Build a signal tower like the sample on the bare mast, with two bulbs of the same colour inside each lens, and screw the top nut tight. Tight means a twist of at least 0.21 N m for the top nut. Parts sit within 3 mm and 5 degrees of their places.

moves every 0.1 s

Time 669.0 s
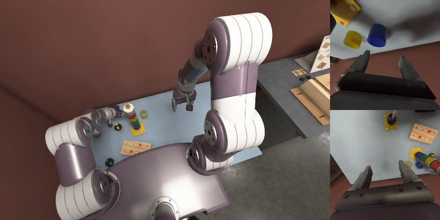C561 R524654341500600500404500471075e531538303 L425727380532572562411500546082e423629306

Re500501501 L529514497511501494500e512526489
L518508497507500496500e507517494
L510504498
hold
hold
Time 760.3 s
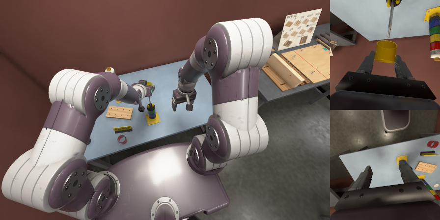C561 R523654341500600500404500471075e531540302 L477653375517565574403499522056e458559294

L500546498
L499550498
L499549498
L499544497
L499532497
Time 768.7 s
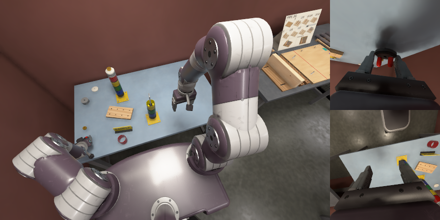C561 R524654341500600500404500471075e532539302 L360740328466573559413500450056e393632285

L529464513500509500500
L535461516501510500500
L538462517501511500500
L540463517501510500500
L540463517501510500500
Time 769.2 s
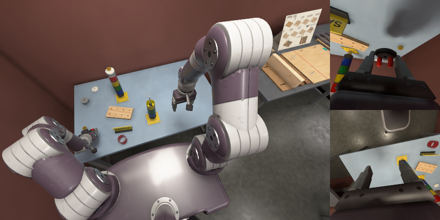C561 R524654341500600500404500471075e532540302 L378720336476573564406499465056e399612292

L541463518500510500500
L542464518500510500500
L542465517501509499500
L542465517501509499500
L542465517500509500500
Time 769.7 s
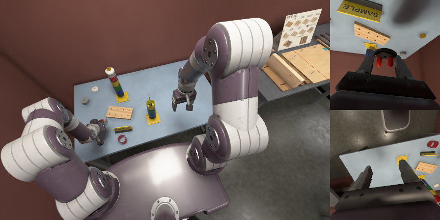C561 R524654341500600500404500471075e531539302 L400702345486573567402499481056e412593299

L543465517500509500500
L543465517501508499500
L543466517501508499500
L544466517500509500500
L544467517500509500500
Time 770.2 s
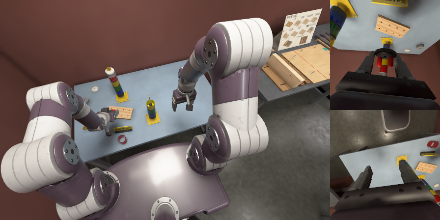C561 R523654341500600500404500471075e531539302 L422685354496574568400499495056e428576300

L544467517501508499500
L544468516501508499500
L545468516500508499500
L546469516500508499500
L547471517500508500500
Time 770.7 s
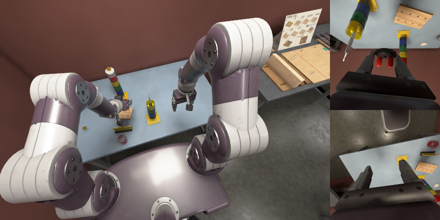C561 R523654341500600500404500471075e531539302 L445669363505573568400500508056e443564297

L547472517500508500500
L548474517501508499500
L549477517501508499500
L547482517500507500500
L543487516500506500500
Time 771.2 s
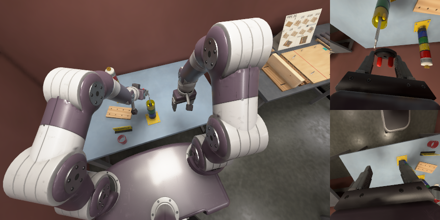C561 R523654341500600500404500471075e531540302 L469658373513574566402499521056e454559295

L533492512501504499500
L522497507501503499500
L511498503
hold
hold
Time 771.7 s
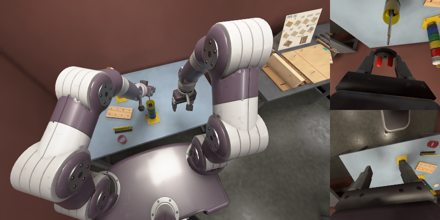C561 R523654341500600500404500471075e531539302 L477657375516573566403500524056e459560296

L499499499500500500500
hold
L500499499
hold
hold
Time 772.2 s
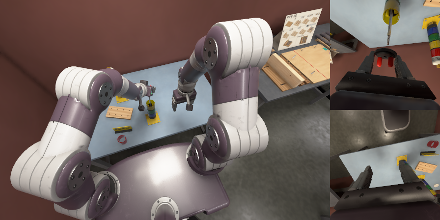C561 R523654341500600500404500471075e531540302 L477657376516573566403500524056e459560296

hold
hold
L499499498
L498499498
hold
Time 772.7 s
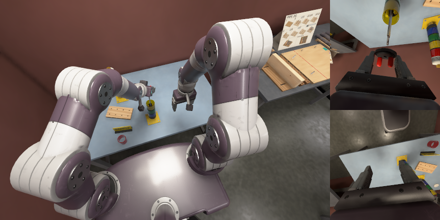C561 R523654341500600500404500471075e531540302 L477657375516573566403500524056e458560296

hold
hold
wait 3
L499506498
L499513497
L499515498
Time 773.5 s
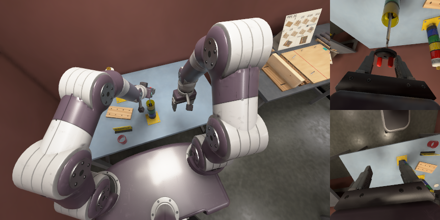C561 R523654341500600500404500471075e531540302 L477661375516573566403500524056e459561297

L499512498
L499506498
hold
L500499498
hold
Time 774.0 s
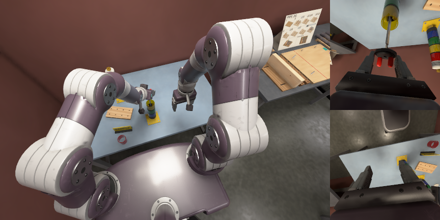C561 R523654341500600500404500471075e531539302 L477663375516573566403500524056e459564299

L500501499
L500509499
L500518499
L499519499
L499518498
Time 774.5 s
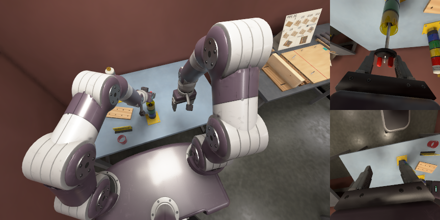C561 R523654341500600500404500471075e531540302 L477671375516573566403500524056e460568302

L499526498
L500537498
L499537499
L499531498
L499521498
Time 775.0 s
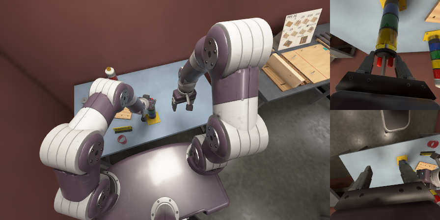C561 R523654341500600500404500471075e531539302 L477688375516573566403500524056e461581308

L500513498
L500506498
hold
hold
hold
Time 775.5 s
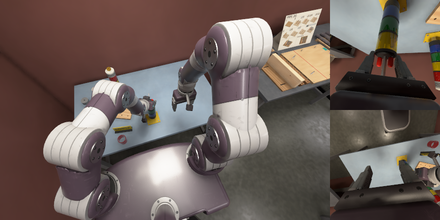C561 R523654341500600500404500471075e531540302 L477690375517573567403500524056e461585310

L499501498499500501520
hold
hold
hold
hold
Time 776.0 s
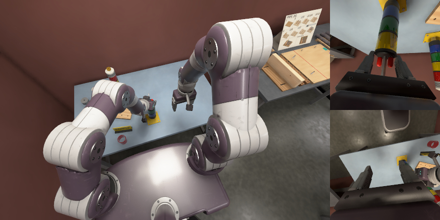C561 R523654341500600500404500471075e531540302 L477690375516573566403500524074e461584310

hold
hold
hold
L498494494
L496484485
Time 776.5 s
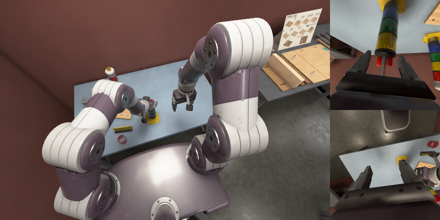C561 R523654341500600500404500471075e531539302 L476689373516573566403500524076e461584309

L495480481
L494484482501498500500
L490495481501495500500
L483507477502493499500
L475518472502491499500
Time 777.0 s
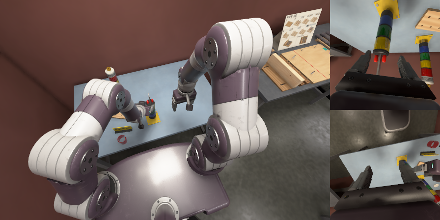C561 R523654341500600500404500471075e531540302 L470686362512572569401500517076e460578304

L470525470502489500500
L467529468502489500506
L466530469502490500500
Re500500501 L466530471503490501500e487533500
L465531472503490501500
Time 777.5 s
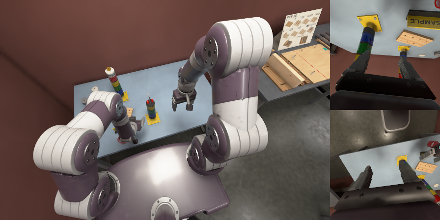C561 R523654341500600500404500471075e531539302 L453702347498569572400500498082e455591305

L464532473502490501500
L463533474502491500500
L462534476502491500500
L462534478502491501500
L464532479502491501500
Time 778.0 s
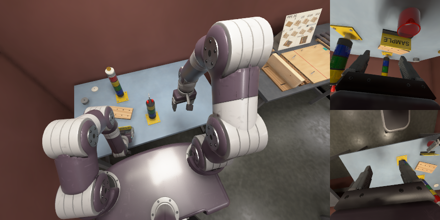C561 R523654341500600500404500471075e531539302 L433720335486566573402500482082e442612305

L467529481502492501500
L474524483502493501500
L483516488501495501500
L491509493
L496503497500499500500
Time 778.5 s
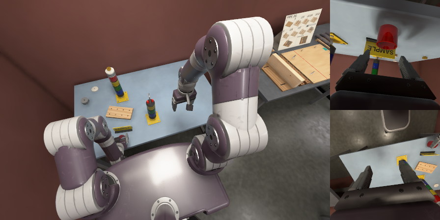C561 R523654341500600500404500471075e531539302 L423730329479565574404500473082e432625301

hold
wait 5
L501500499
hold
hold
hold
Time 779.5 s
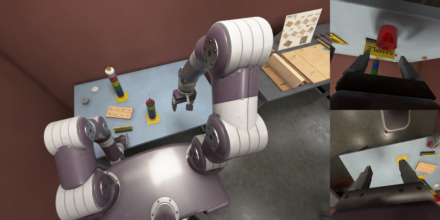C561 R523654341500600500404500471075e531539302 L423730329479565573404500473082e432626301

L501508499
L501517499
L501520499
L501518499
L501513499
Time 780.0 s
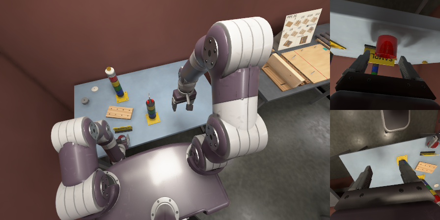C561 R523654341500600500404500471075e531539302 L424738330479564574404500473082e433633300

L501509498
hold
L500501499
hold
L500500499500500500460
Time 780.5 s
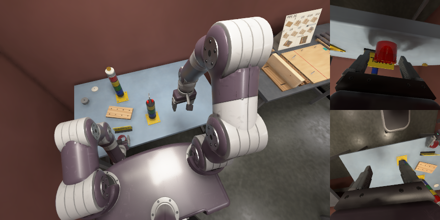C561 R523654341500600500404500471075e531539302 L424740329479564574404500473082e433636299

L500499499500500500460
L501499499500500500460
L501499499500500500490
L500499499500500500490
L500499499500500500490
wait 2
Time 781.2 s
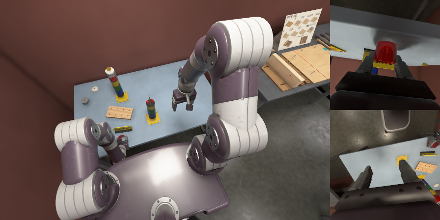C561 R523654341500600500404500471075e531539302 L424740329479565573404500473057e433636299

hold
hold
L502485501500501500500
L505470504500503500500
L510458510501504500500
L514452514501505500500
